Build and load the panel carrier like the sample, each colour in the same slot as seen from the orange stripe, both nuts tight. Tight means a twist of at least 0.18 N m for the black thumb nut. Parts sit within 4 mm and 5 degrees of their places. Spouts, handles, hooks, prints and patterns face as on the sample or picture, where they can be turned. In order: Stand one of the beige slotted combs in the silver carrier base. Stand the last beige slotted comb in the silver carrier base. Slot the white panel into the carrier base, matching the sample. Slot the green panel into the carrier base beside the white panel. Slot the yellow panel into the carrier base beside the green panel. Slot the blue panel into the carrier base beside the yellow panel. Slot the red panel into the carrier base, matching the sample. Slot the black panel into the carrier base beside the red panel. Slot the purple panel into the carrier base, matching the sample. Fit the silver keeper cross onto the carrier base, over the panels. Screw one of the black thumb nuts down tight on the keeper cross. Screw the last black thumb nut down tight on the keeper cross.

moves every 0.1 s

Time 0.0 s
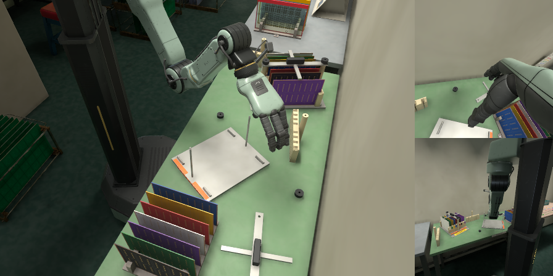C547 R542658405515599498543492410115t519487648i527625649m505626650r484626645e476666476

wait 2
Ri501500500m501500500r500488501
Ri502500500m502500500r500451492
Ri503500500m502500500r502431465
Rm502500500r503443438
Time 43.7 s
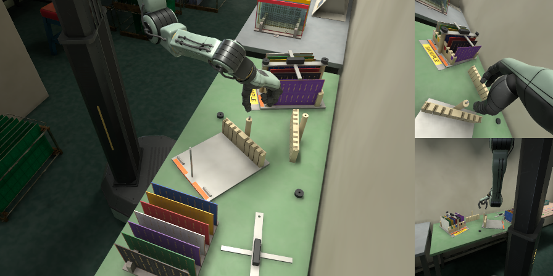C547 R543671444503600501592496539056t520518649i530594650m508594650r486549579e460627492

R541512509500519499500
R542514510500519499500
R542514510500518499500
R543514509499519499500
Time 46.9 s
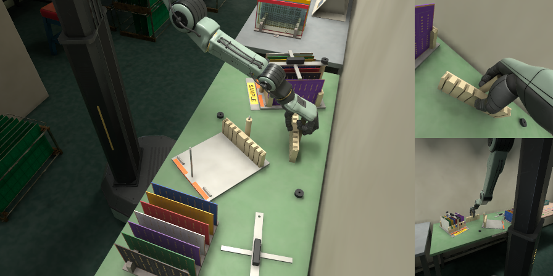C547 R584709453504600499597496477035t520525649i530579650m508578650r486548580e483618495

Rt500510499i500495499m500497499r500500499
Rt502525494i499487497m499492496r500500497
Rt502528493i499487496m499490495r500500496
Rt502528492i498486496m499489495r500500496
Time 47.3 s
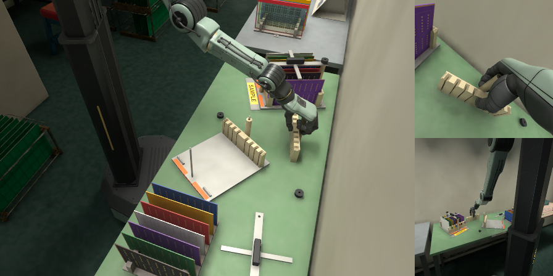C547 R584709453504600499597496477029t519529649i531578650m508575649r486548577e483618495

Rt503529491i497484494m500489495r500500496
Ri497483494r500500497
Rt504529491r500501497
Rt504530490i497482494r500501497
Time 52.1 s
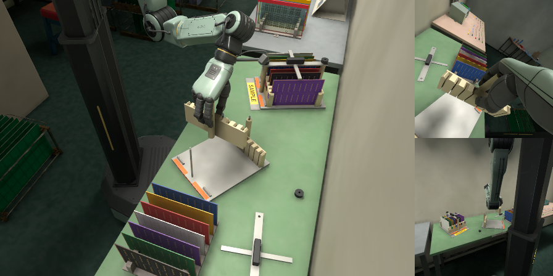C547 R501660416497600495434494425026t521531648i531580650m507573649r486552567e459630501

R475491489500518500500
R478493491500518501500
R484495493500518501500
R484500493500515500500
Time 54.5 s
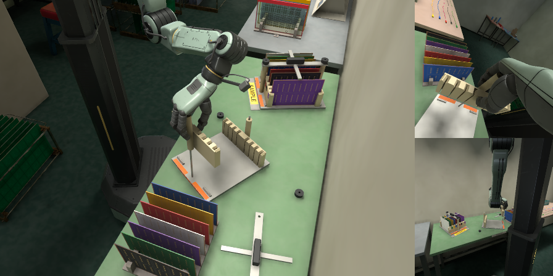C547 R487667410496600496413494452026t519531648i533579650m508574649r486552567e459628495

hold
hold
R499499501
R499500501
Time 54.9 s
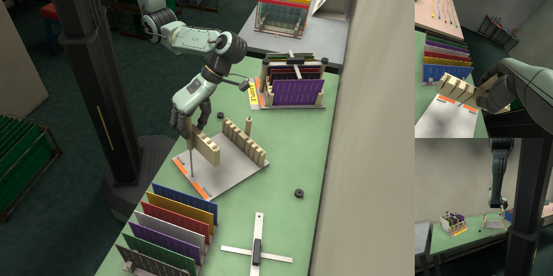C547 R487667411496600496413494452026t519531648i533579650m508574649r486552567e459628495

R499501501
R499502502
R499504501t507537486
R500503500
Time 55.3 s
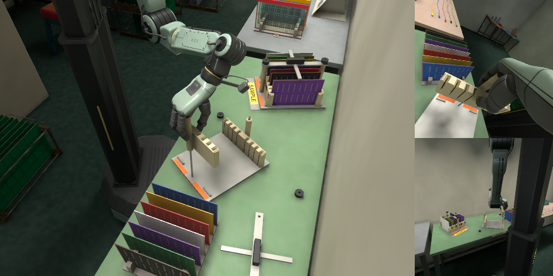C547 R487669411496600496413494452026t519531648i533579650m508574649r486552567e458628495

hold
R500499500
hold
hold
R500503500501500501500
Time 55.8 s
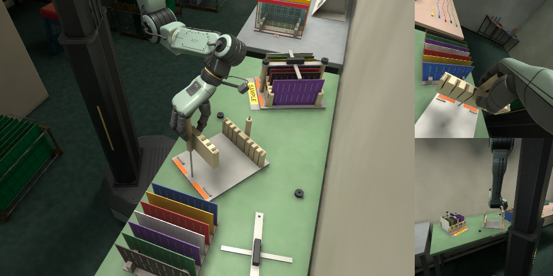C547 R487669411495600496413494452026t519531648i533579650m508574649r486552567e458628495

R501510499501501502500
R502521500501501502500t508537486m500491496
R501536501t505538486i495479493m499486493
R498551501
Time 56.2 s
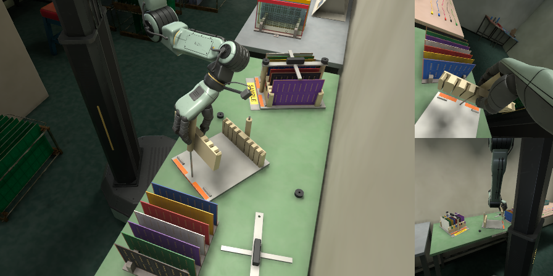C547 R488675411494600496412493452024t518530648i532578650m507566645r486552567e460627494

R497557499
R494560500
R501502495500500501500
R501502496t506540486m500496499
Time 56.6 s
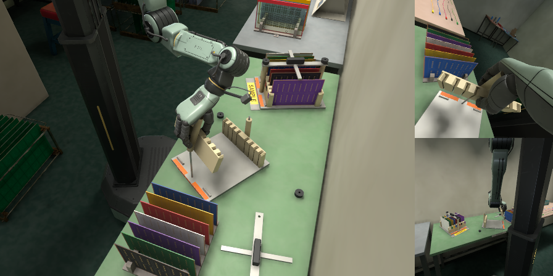C547 R489677410494600496412493453024t518528648i532578650m507565644r486552567e460628495

hold
R499503498500500500500
R500503499
R500502500
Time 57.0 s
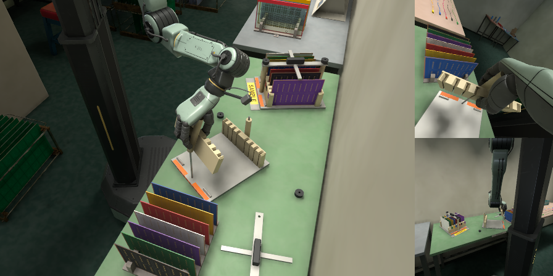C547 R489677410494600496412493453024t517529648i532578650m507565644r486552567e460627494

R500502500500500500500
R499502500500500498500
R497501500501500495500
R496501500501500494500
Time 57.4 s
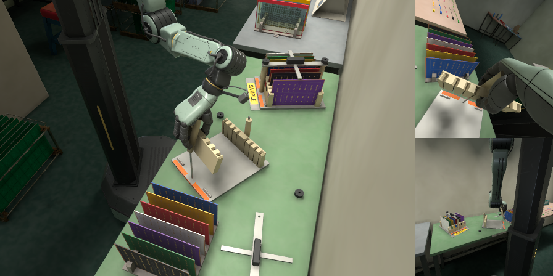C547 R488677410500600497412498452024t518529648i532579650m507565644r486552567e458628495

R496501500501500493500
R496501500501500493500
R496501500501500493500
R496501500501500492500
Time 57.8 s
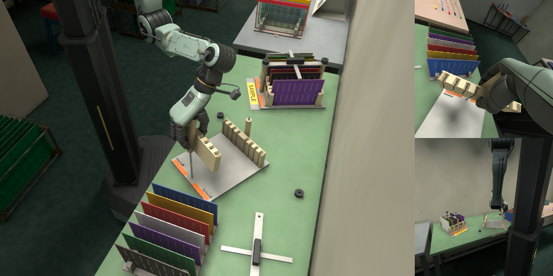C547 R487676409510599498412508452024t518529648i532579650m507565644r486552567e455629496

R496501500502500493500
R497500500501500494500
R498498499500500495500
R499498500
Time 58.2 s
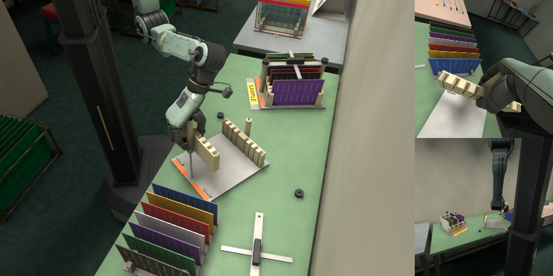C547 R486677409519598499413516452024t518529648i532579650m507566644r486552567e452630498

R499498501
hold
hold
R500500499
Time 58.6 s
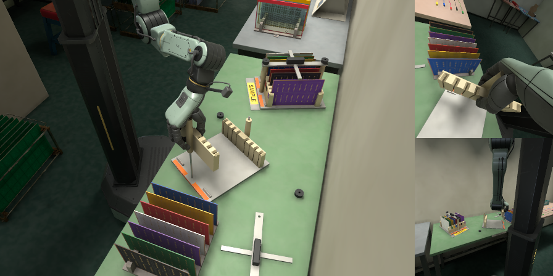C547 R486677409519598499413516452024t518529648i532579650m507566644r486552567e452630498

R500502500
R499504500
R499505500
R500505500
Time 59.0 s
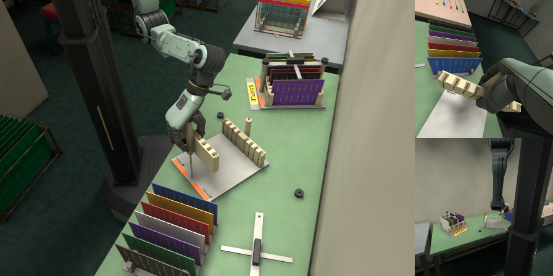C547 R486679409519598499413516453024t518529648i532579650m507566644r486552567e451630498

R500504500
R500504500
R500505500
R499505500
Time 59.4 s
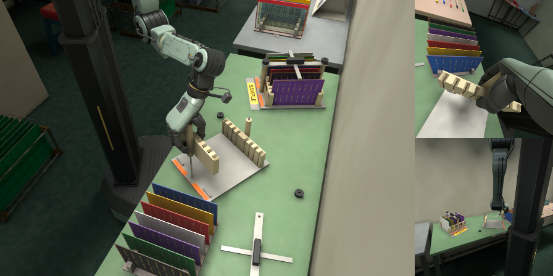C547 R486681409519598499413516452024t518529648i532579650m507566644r486552567e451630498

R499504500i496478493m501494498
R500504500
R500504500
R500504500
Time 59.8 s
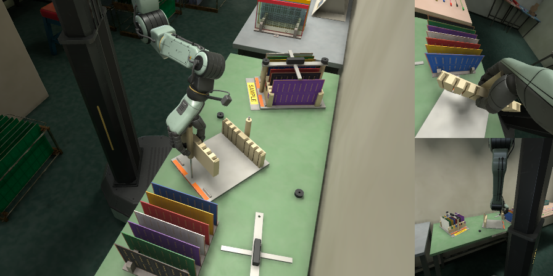C547 R486684409519598499413516453024t518529648i532579650m507565645r486552567e451631499

hold
hold
hold
R500506499
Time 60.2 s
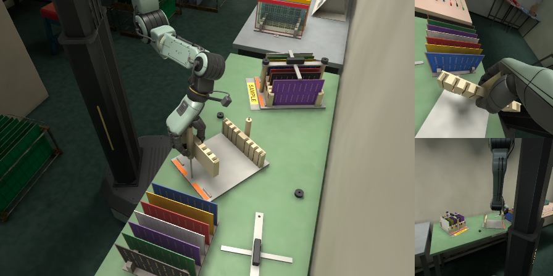C547 R486685409519598499413516453024t518529648i532579650m507565645r486552567e451631499

R500514499
R500519500
R500522500
R500523500
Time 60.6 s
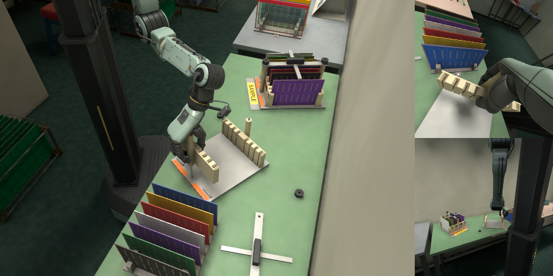C547 R486694409519598499413516453024t518529648i532579650m507565645r486552567e451631499

R500523500
R500523500
R500523500
R500520500
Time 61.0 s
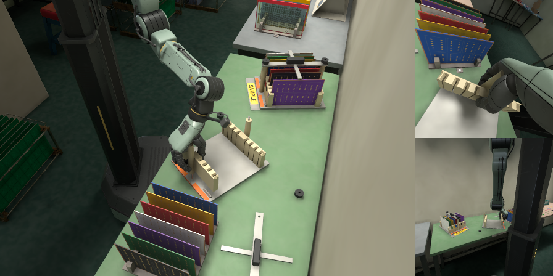C547 R486705409519598499413516453024t518529648i532579650m507565645r486552567e452630498

R500515501
R500508501
R500502501500500500500
hold
hold
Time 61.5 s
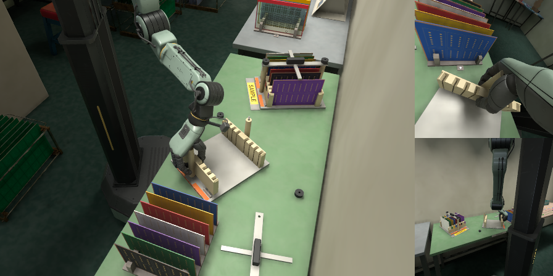C547 R486708409519598500413517453024t518529648i532579650m508566645r486552567e452630497

hold
Rt504538486i496477492m500493497
R500501500
R500503501
R501503501500499500500
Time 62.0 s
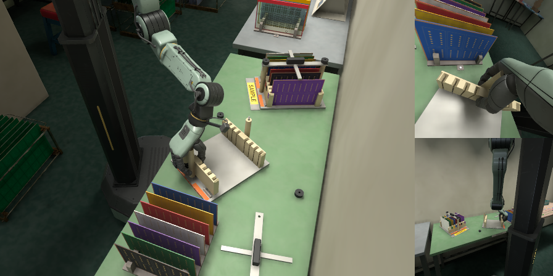C547 R486709409519598500413517453024t518529648i533579650m508566645r486552567e452630497

R501503500
R500503500
R500503500
R500503500
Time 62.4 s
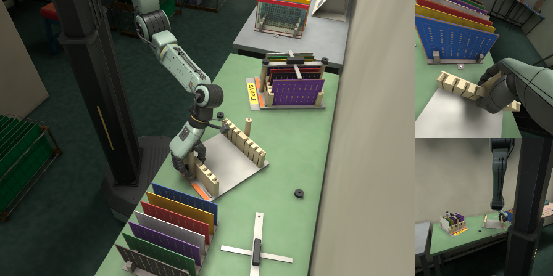C547 R486711409519598500414517452024t518529648i533579650m508566645r486552567e452630497

R500503501
R500504501
R501505500
R501499500
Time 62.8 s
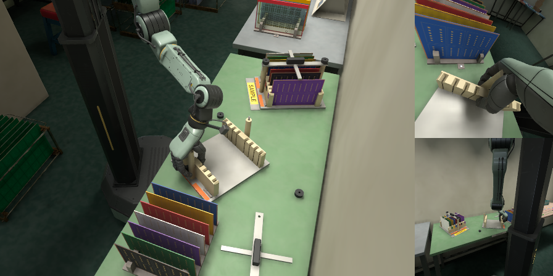C547 R486711409520598499414517452024t518529648i533579650m508565645r486552567e452630497

hold
hold
hold
hold
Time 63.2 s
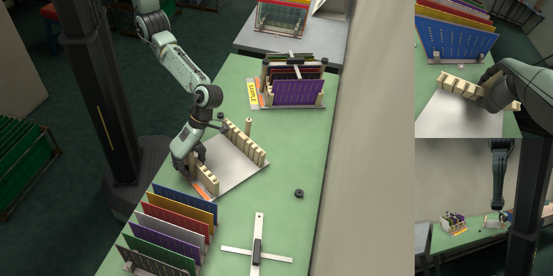C547 R486711409520598499414517452024t518529648i533579650m508566645r486552567e452630497

hold
R500499500500501501500t505536488i495480493m499494497
Rt504529492i496483495m499497499
Rt503521495i496487496m500501500r500501499
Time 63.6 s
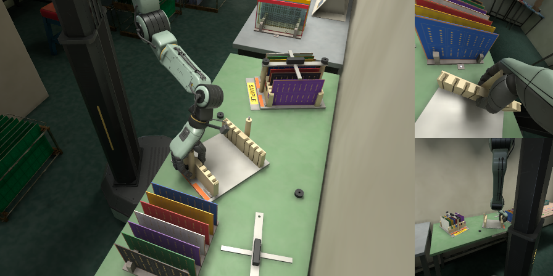C547 R486711409520598499414517453024t518529648i532579650m507566645r486552567e452630497

Rt503514497i497490497m501504502
Rt502510498i497492498m501505502
Rt502507498i498493498m501506502r500500501
Rt501506499i498493498m500506503
Rt501504499i498494498m500507503r500499501
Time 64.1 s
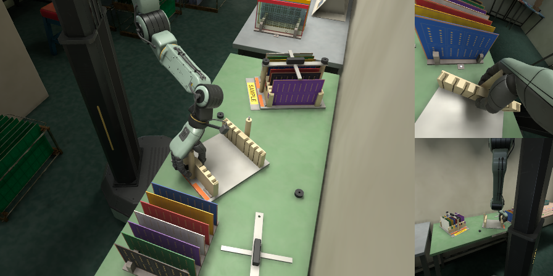C547 R486711409520598499414517453027t519528649i532581651m507567645r486552567e452630497

Rt501503500i498494499r500499502
Rm501507503r500499502
R501500500500499501500t501503499i499496499m501502501
Rt500501500i500499500m500499500r500500499
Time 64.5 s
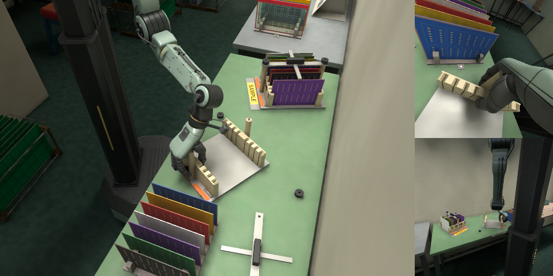C547 R486711409520598499414517452031t519527649i531581651m508573648r486551569e452630497

R501499501i500500499m500498499
R501498501t500499500i500501500
R500498500m500500499
Ri500501500
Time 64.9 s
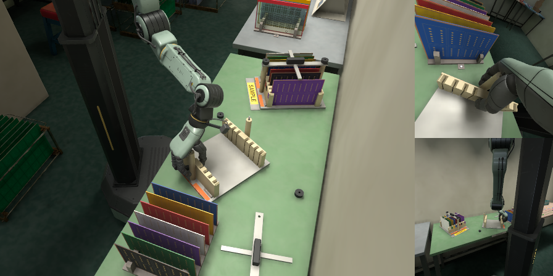C547 R487710409519598499414517452032t519526649i532582651m508572647r486551568e452630497

Rt500497500i500503500m499503500
Rt500496499i500505499m500509501r500499503
Rt501498500m500511503r500499506
Rt501501500i499502499m501510502r500499506
